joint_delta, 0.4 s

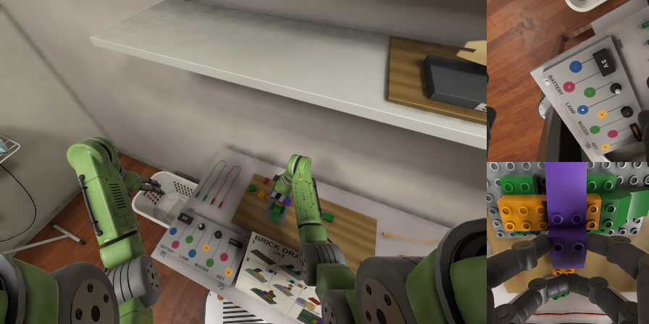R joints 3 -6 34 66 155 109 -11, 500 -176 93, 8 17 -98, -90 44 0, 24, tips 18 -20 145, 18 21 146, -18 5 140, -18 -5 140. L joints 23 -32 84 63 116 153 -145, 410 338 283, 0 0 -100, 54 -84 0, 126, tips 18 74 147, 18 -74 147, -18 -74 147, -18 74 147. Torso joints 831. Base. Camera 106 -3 907, 58 -3 -81, -5 -100 0

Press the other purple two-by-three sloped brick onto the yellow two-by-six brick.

R501509483489512475508485t500531484i500455473m500474483r500526483 L500499501499500500499500 B500500500
